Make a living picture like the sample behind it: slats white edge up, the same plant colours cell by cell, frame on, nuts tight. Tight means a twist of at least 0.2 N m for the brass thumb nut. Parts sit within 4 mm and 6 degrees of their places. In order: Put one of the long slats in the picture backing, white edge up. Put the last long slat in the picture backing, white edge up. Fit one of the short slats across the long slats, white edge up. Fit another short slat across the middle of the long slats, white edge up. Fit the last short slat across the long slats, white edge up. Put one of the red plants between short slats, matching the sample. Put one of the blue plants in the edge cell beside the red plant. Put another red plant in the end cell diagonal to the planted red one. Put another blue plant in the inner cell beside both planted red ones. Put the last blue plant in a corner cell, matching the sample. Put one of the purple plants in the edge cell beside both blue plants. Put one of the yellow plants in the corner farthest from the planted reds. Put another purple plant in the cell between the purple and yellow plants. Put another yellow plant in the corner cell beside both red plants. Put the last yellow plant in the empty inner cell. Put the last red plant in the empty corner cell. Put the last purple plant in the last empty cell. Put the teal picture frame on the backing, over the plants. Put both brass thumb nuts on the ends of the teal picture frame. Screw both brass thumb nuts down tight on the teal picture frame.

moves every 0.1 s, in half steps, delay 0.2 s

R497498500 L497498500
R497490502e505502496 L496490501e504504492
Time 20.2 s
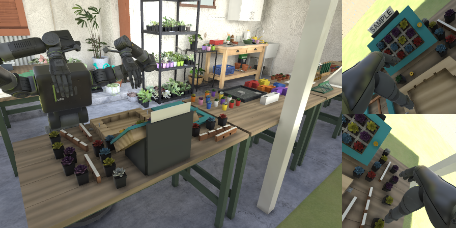C525 R380579487500600500555500417096t515488623i521606624m504606625r487607622l472604602e296547473 L442584536500600500445500583096t515512623i521394624m504394625r487393622l472396602e460572619

R494474505499500498500e511500494 L495472504499500498500e508504481
R494454505e513492494 L494454505e509496473
R495444504e512482498 L495444504e505488468
R496448501e511478501 L496448501e503486469
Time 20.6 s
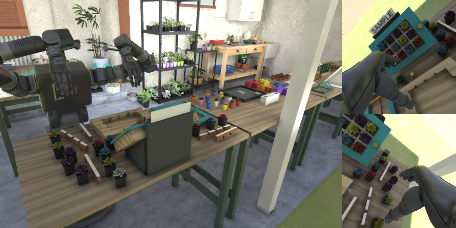C525 R379574488500600500555499417096t515488623i521606624m504606625r487607622l472604602e298547473 L442579536500600499445501583096t515512623i521394624m504394625r487393622l472396602e461572615

R499456498e508476501 L499454498e502486470
R499464496e506476501 L500462497e500488477
R500480497501500502500e504484499 L500478497e499498480
R499494498e505498496 L498494497e501508482
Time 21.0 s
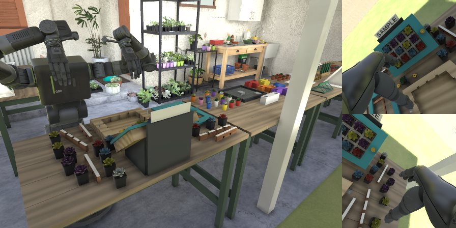C525 R379566488500600500555499417096t515488623i521606624m504606625r487607622l472604602e299543473 L442571536500600499445501583096t515512623i521394624m504394625r487393622l472396602e462570611

R499502498 L496502498503500500500
L497498500
L496496501500500500500
hold
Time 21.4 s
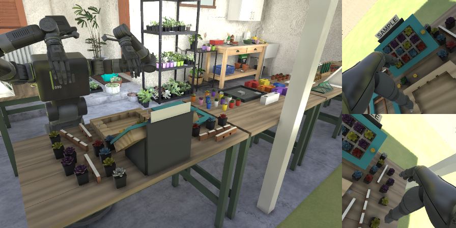C525 R380565488499600500555500417096t515488623i521606624m504606625r487607622l472604602e300542473 L442570536500600501445499583096t515512623i521394624m504394625r487393622l472396602e462570607

hold
B502507501
B506518504
L504498502 B510532506
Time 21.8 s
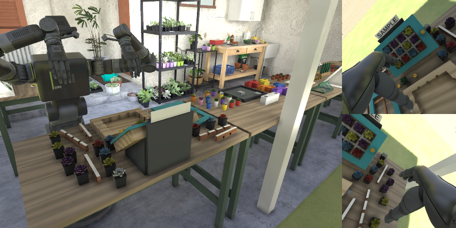C525 R380564488500600500555500417096t515488623i521606624m504606625r487607622l472604602e300542473 L442570536500600500445500583096t515512623i521394624m504394625r487393622l472396602e462570607

B513543508
B515551510
R505498503 B517555511
B517556511
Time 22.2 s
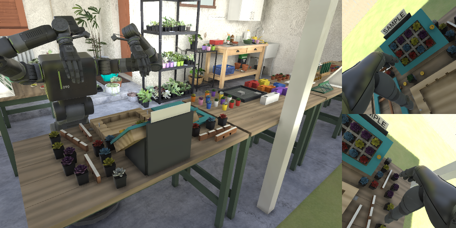C525 R395564493500600500557500418096t515488623i521606624m504606625r487607622l472604602e314542476 L456569542500600500443500582096t515512623i521394624m504394625r487393622l472396602e473570613

B516554510
B514547509
B511537507
B508526505
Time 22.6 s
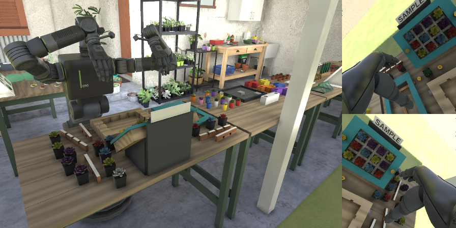C525 R422565502499600500559500420096t515488623i521606624m504606625r487607622l472604602e340542482 L482570553500600500441500580096t515512623i521394624m504394625r487393622l472396602e495570624

B504513502
hold
hold
hold
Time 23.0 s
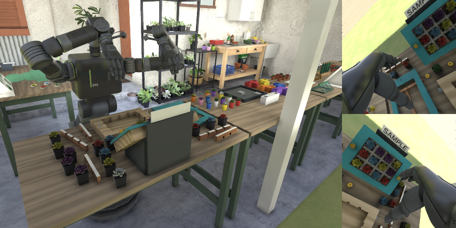C525 R432564506499600500560500420096t515488623i521606624m504606625r487607622l472604602e352542486 L491569558500600500440500580096t515512623i521394624m504394625r487393622l472396602e506570630

hold
hold
hold
hold
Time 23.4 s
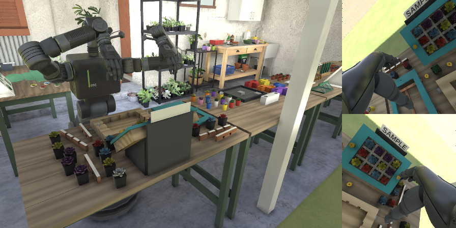C525 R432564506500600500560500420096t515488623i521606624m504606625r487607622l472604602e353542486 L491569558500600500440500580096t515512623i521394624m504394625r487393622l472396602e506570630

hold
hold
hold
hold
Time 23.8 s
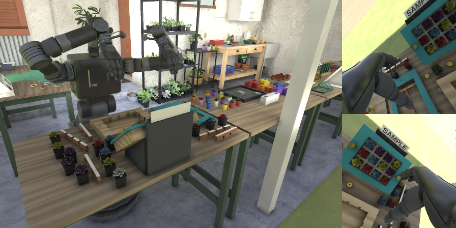C525 R432564506500600500560500420096t515488623i521606624m504606625r487607622l472604602e353542486 L491569558500600500440500580096t515512623i521394624m504394625r487393622l472396602e506570630

R500500503502500499500
R501502507507500497500
R504506515513500494500e496502498
R506510521521502491500e492504496
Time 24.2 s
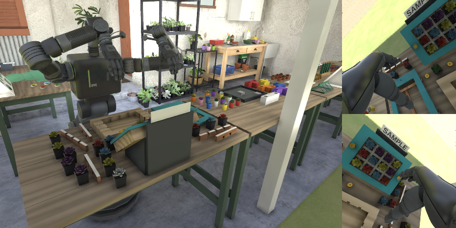C525 R432565506500600501560501420096t515488623i521606624m504606625r487607622l472604602e353542486 L491569558500600500440500580096t515512623i521394624m504394625r487393622l472396602e506570630

R510512528530504489500e492504496
R513514536538506487500e487508493
R517512543544506485500e488512492
R517508550552510484500e485512491
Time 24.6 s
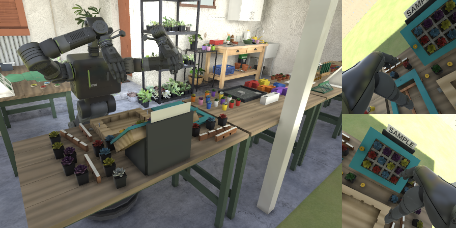C525 R435567511506598517559510420096t515488623i521606624m504606625r487607622l472604602e352543485 L491569558500600500440500580096t515512623i521394624m504394625r487393622l472396602e506570630

R518502557562514484500e481514489
R517492560572518484500e481516489
R519482562578522486500e478516489
R521468558587528487500e478518489
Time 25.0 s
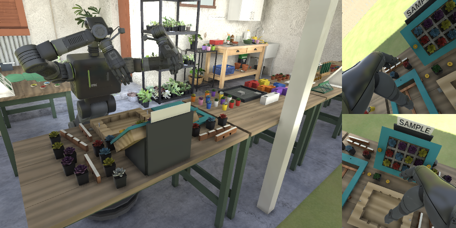C525 R440568525521579557555539426096t515488623i521606624m504606625r487607622l472604602e348546483 L491569558500600500440500580096t515512623i521394624m504394625r487393622l472396602e506570630

R523454551595532491500e474522487
R522440537603536494500e476522489
R523428520611542498500e470524488
R525416496618546503500e468522489
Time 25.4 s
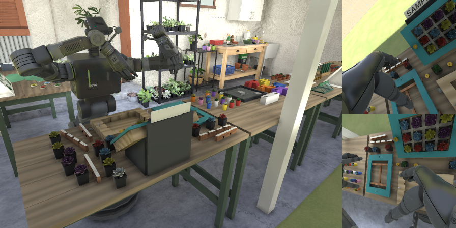C525 R445560536538537585546572448096t515488623i521606624m504606625r487607622l472604602e345548482 L491569558500600500440500580096t515512623i521394624m504394625r487393622l472396602e506570631

R526412469623546507500e468524489
R528414439628548510500e473524491
R526424408635550512500e468524492
R522442380639550514500e465528492
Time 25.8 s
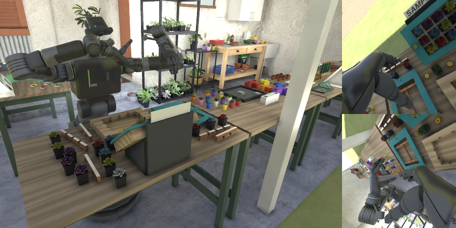C525 R453538531568463564535592516096t515488623i521606624m504606625r487607622l472604602e338554479 L491569558500600500440500580096t515512623i521394624m504394625r487393622l472396602e506570631

R515462355641548516500e468524495
R505492337642548514500
R494518326642550514500
R481554323642552512500
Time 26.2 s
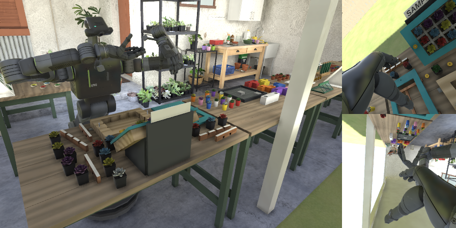C525 R458529500583446486544548576096t515488623i521606624m504606625r487607622l472604602e331558478 L491569558500600500440500580096t515512623i521394624m504394625r487393622l472396602e506570631

R465578325640556509500
R446606330636558507500e464520500
R424622341629562504500
R403632353618566503500
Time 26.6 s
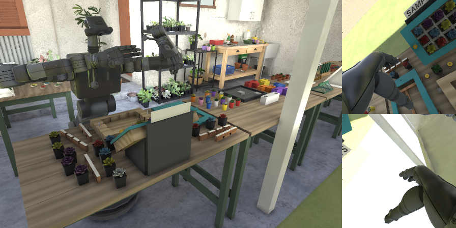C525 R451547462567499426572476565096t515488623i521606624m504606625r487607622l472604602e324563478 L491569558500600500440500580096t515512623i521394624m504394625r487393622l472396602e506570631

R388632372605564503500
R375628392593562505500
R371618416583558505500
R373606437573552505500
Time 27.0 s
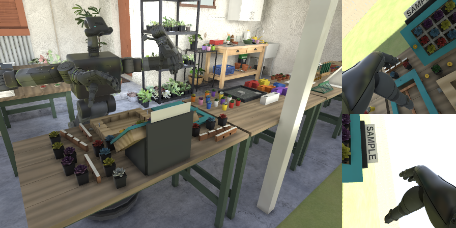C525 R429576435532560427587451498096t515488623i521606624m504606625r487607622l472604602e315568479 L491569558500600500440500580096t515512623i521394624m504394625r487393622l472396602e506570631

R379596458568548505500
R389588476561542505500
R400576490555538505500e463506514
R413564500549532504500e466502515
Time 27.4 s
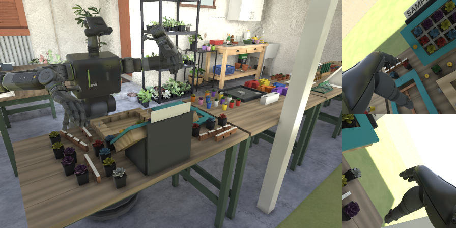C525 R406595427511588453581465453096t515488623i521606624m504606625r487607622l472604602e307571481 L491569558500600500440500580096t515512623i521394624m504394625r487393622l472396602e506570631

R424552507545528502500
R438542512538524503500
R449534513530520502500
R462524513524514501500
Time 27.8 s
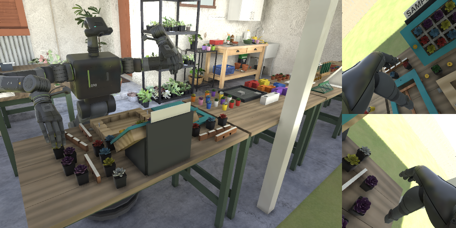C525 R387610428501599487567489426096t515488623i521606624m504606625r487607622l472604602e299573484 L491569557500600500440500580096t515512623i521394624m504394625r487393622l472396602e506570630

R472514510517510502500
R485506507508506501500
R494502505503502500500
hold
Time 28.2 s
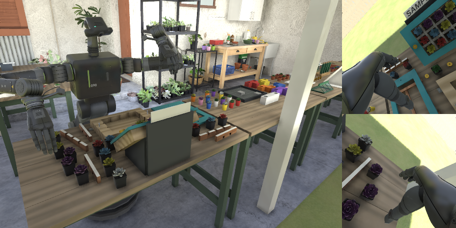C525 R381614431500600499560500420096t515488623i521606624m504606625r487607622l472604602e296573486 L491569557500600500440500580096t515512623i521394624m504394625r487393622l472396602e506570630

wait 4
R500494503
hold
hold
hold
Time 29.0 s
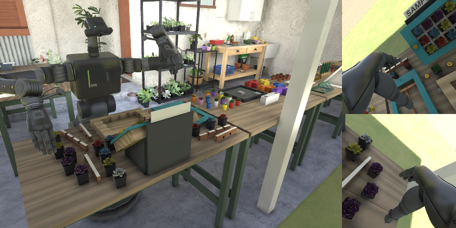C525 R381614431500600500561500420096t515488623i521606624m504606625r487607622l472604602e296574486 L491569557500600500440500580096t515512623i521394624m504394625r487393622l472396602e506570630

hold
Li501500500r500507501l500501501
Li502500500m501500500r500533498l502518507
Lm502500500r502561474l505549500
Li502500500r502555453l507562474
Lr504531452l505543454
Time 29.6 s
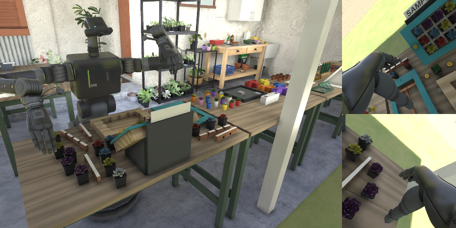C525 R381614431500600500561500420096t515488623i521606624m504606625r487607622l472604602e296573486 L491569557500600500440500580096t515512623i522395624m504394625r487405623l472400605e506570630

Lr502506471l503515461
Lr500501488l501500480
Lr500500495l501500493
L509508498t500495501i500508501m500505500e498498507
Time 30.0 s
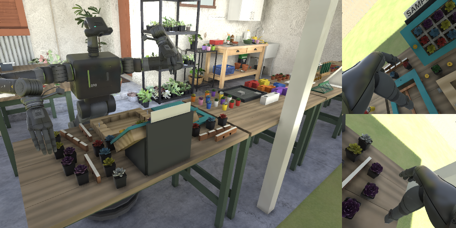C525 R381614431500600500561500420096t515488623i521606624m504606625r487607622l472604602e296573486 L491569557500600500440500580096t515512623i524395624m506394625r490460571l478461567e506570630

L528526488t500490501i500514501m500511500e497502522
L551546474t500489501i500514500m500512500e498512527
R500498503 L568562466500502500500t500487500i500511500m500512500e501530520
L577570462t500488500i500512500m500512500e502536512
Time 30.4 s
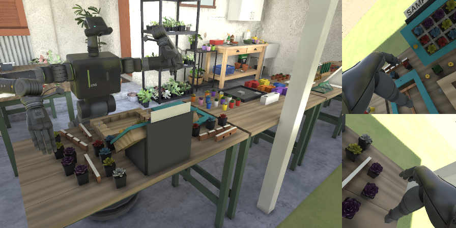C525 R381614431500600500561500420096t515488623i521606624m504606625r487607622l472604602e296573486 L493571556500600500440500580091t515507624i524403626m506399625r490460567l479461560e506570632

L580572459t500487500i500513500m500512500
L580574459499502498500t500487500i500512500m500512500
L578572460t500488500i500512500m500512500
L578572460t500490500i500510500m500512500
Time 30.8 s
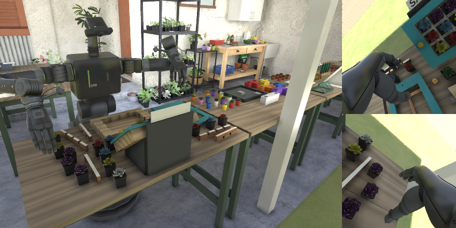C525 R381614431500600500561500420096t515488623i521606624m504606625r487607622l472604602e296574486 L510587547499600501441499580056t515490624i524421625m506416625r490460567l479461560e506578634

L577572459497502500500t500491500i500505500m500511500
L577572459t500492500i500503500m500505500
L579572458t500497500m500504500
L580574459i500501500m500501500
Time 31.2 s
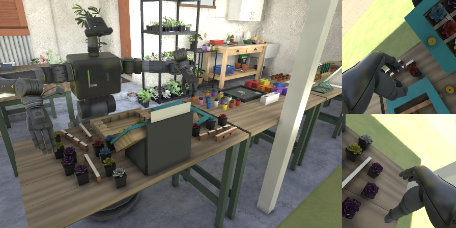C525 R381614431500600500561500420096t515488623i521606624m504606625r487607622l472604602e296574486 L524600540499600501442499581033t515479624i524432625m506430625r490460567l479461560e506582632

L579572458499502498500t500496499i499504499m500504499r500499499l500500499
L579572458t500499500i500501500m501501500
L576572457499502498500t500496499i500502499m500502499
L571566461t500500501i500498500m500499500
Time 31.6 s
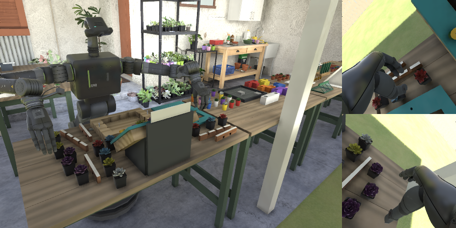C525 R381614431500600500561500420096t515488623i521606624m504606625r487607622l472604602e296574486 L542617530499600500443499582024t515473624i523434625m506434625r490460566l479461560e506589621

L562558466
L544540475
L521518488
hold
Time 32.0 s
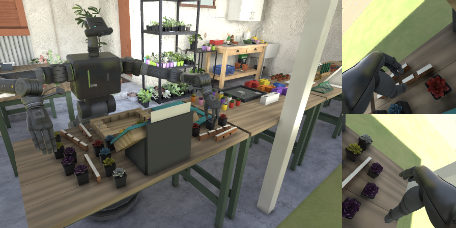C525 R381614431500600500561500420096t515488623i521606624m504606625r487607622l472604602e296574486 L556631523499600501443499582024t515473625i523433625m506434625r490459566l479461559e504593609

L498494501499500498500
L498496501
hold
hold
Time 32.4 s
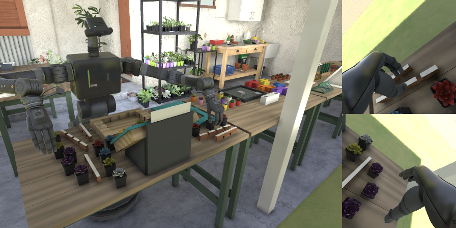C525 R381614431500600500561500420096t515488623i521606624m504606625r487607622l472604602e296574486 L557632522500600500443500582024t515473625i523433625m506434625r490459566l479461559e504593609

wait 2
L498494501
hold
L498494501
hold
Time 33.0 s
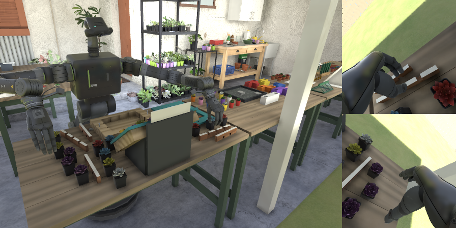C525 R381614431500600500561500420096t515488623i521606624m504606625r487607622l472604602e296574486 L558632522500600500443500582024t515473625i523433625m506434625r490459566l479461559e504593608

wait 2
L500518503
L500540503
L498556501
L498556501
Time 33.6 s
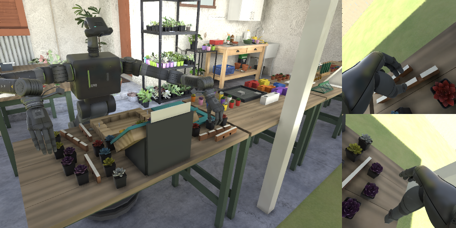C525 R381614431500600500561500420096t515488623i521606624m504606625r487607622l472604602e296574486 L558634522500600500443500582024t515473625i523433625m506434625r490459566l479461559e504594609

L498548501
L498538501
L498520501
hold
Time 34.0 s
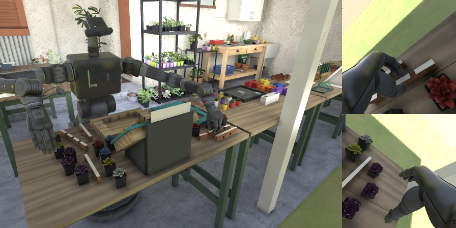C525 R381614431500600500561500420096t515488623i521606624m504606625r487607622l472604602e296574486 L558644522500600500443500582024t515473625i523433625m506434625r490459566l479461559e503598608

L500498503
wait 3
Lt500495499i500501500m500502500
Lt500493499i500503500m500504500
hold
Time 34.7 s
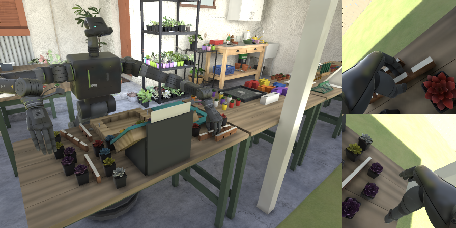C525 R381614431500600500561500420096t515488623i521606624m504606625r487607622l472604602e296574486 L557647522500600500443500582024t515473625i523433625m506434625r490459566l479461559e503599608

Lt500496500i500503500m500504500
Lt500497500i500503500m500504500
Lt500497500i500503500m500504500
Lt500501500i500504500m500499500
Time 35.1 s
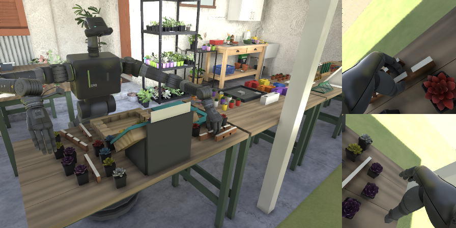C525 R381614431500600500561500420096t515488623i521606624m504606625r487607622l472604602e296574486 L557647522500600500443500582014t515466624i523436625m506438625r490459566l479461559e503599608

hold
Li500504500
L498494501500502500500t500492498i500501499m500504499
L498478501500506500500t501485496i499503499m500508498r500500497l500499498
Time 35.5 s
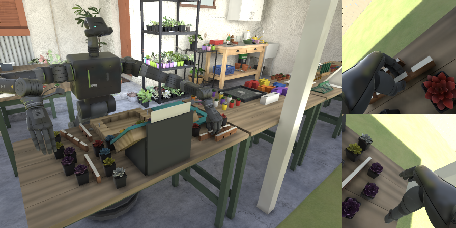C525 R381614431500600500561500420096t515488623i521606624m504606625r487607622l472604602e296574486 L557647522500600500443500582013t515467624i523439625m506438625r490459566l479461559e503599608

L498454501499512498500t502479493i499506497m500510496l501500497
L500424503497522500500t502483493i499508497r500500497l501499497
L498408504497532500500t502483494i499509497r500500497l501499498e506458495
L492410512497538500500m499509496l500500498
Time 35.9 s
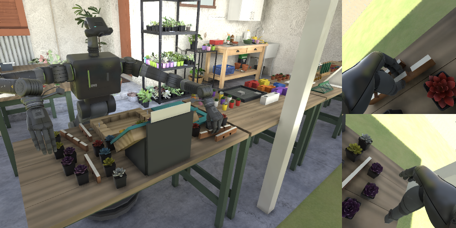C525 R381614431500600500561500420096t515488623i521606624m504606625r487607622l472604602e296574486 L557643522501600500447500585009t515464624i523439625m506440625r490459563l479461557e503598608

L483424521497540500500r500500497l500500498
L475444536497540500500
L468456546496542498500r500499497l500499498
L457470558497542500500
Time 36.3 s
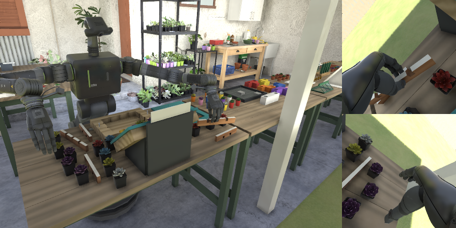C525 R381614431500600500561500420096t515488623i521606624m504606625r487607622l472604602e296573486 L555625524501600498472503596009t516464624i524440625m506440625r490460560l479460554e505591611

L450480566497540500500
L447488571496540501500r500499498l500499498
L445496575497540502500
L443498579498540501500e496500575
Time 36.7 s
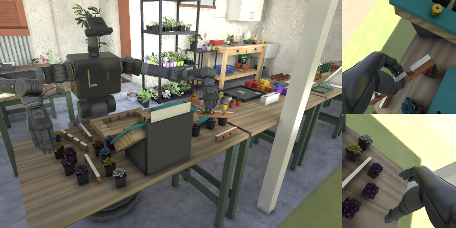C525 R381614431500600500561500420096t515488623i521606624m504606625r487607622l472604602e296573486 L547620536501600495500505600009t516464624i524440625m506440625r490459558l479459553e506592625

L441500580498540501500r499499499
L440500579497540502500
L440500579498540504500
L440500579498542504500
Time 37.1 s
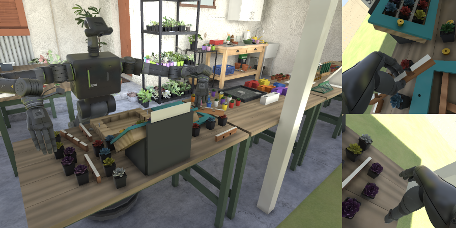C525 R381614431500600500561500420096t515488623i521606624m504606625r487607622l472604602e296573486 L536619551499600493528507596009t516464624i524440625m506440625r490458556l478458551e504592640

L445498575498538504500
L463500550500526503500
hold
hold
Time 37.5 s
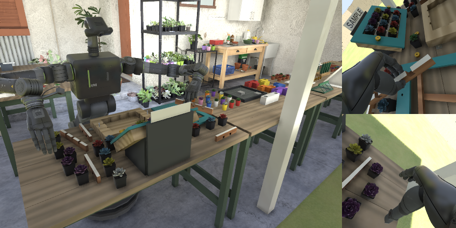C525 R381614431500600500561500420096t515488623i521606624m504606625r487607622l472604602e296573486 L526619564496600492550509586009t516464624i524440625m506440625r490457556l478458551e502591650

hold
L498498501
L485498517500508500500
L463498547498522501500
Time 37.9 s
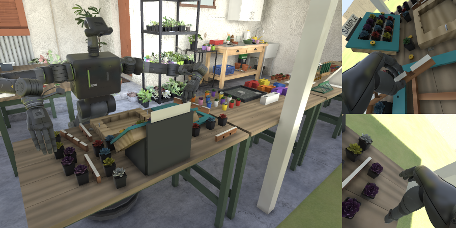C525 R381614431500600500561500420096t515488623i521606624m504606625r487607622l472604602e296573486 L524620567495600492554509583009t516464624i524440625m506440625r490457556l478458551e501590651

L447498571498534501500
L442496577497540502500
L441498573497542502500
L440498563498542504500
